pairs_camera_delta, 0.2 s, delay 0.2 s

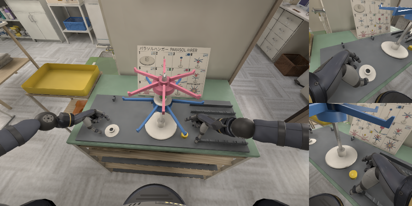R 177 129 616, -49 63 60, -22 -76 61, 72, tips 15 -12 123, 16 105 124, 6 43 76, -10 40 66, -21 39 60. L -256 109 638, 62 62 48, -27 75 -61, 39, tips 15 -10 124, 15 -84 125, 7 -43 74, -10 -40 66, -22 -39 59. Base. Head 0 51. Camera 628, 0 -63 -78

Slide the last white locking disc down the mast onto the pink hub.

R: grip=+1 thumb thumb_x=+0 thumb_y=+0 thumb_z=+0 index index_x=+0 index_y=+0 index_z=+0 middle middle_x=+0 middle_y=+0 middle_z=-1 ring ring_x=+0 ring_y=+0 ring_z=+0 little little_x=+0 little_y=+0 little_z=+0 | L: position x=+9 y=+9 z=+6 grip=-9 thumb thumb_x=+0 thumb_y=-7 thumb_z=+0 index index_x=+0 index_y=+5 index_z=+0 middle middle_x=+0 middle_y=-1 middle_z=+0 ring ring_x=-1 ring_y=+0 ring_z=+0 little little_x=+0 little_y=+0 little_z=+0 | base forward=+0 left=+0 turn_left=+0.0
